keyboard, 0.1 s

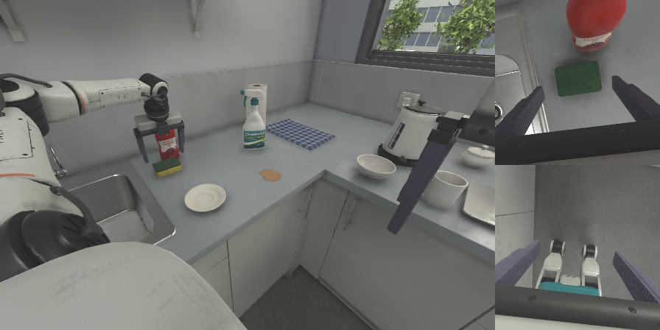R 226 188 112, 0 100 0, 65 0 -76, 128. L -308 372 648, -18 95 25, 81 0 59, 118. Camera 459, 0 55 84, 100 0 0

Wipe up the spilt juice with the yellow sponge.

-
